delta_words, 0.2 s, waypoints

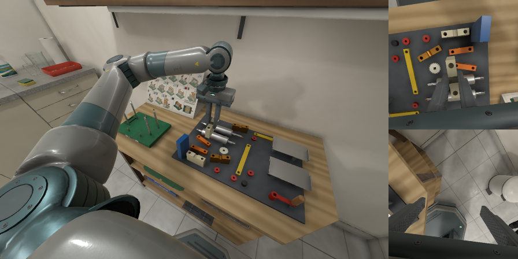R 558 361 9, 0 100 0, 29 0 -96, 128. L 74 371 414, 1 100 1, -88 0 47, 20. Base. Head 29 44. Camera 545, 0 70 72, 100 0 0

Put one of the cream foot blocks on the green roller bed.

R right 0 tipaway 0 L left 72 up 17 away 26 tipnear 1 cw 1 tipleft 1 close 20 B500500500 E500500
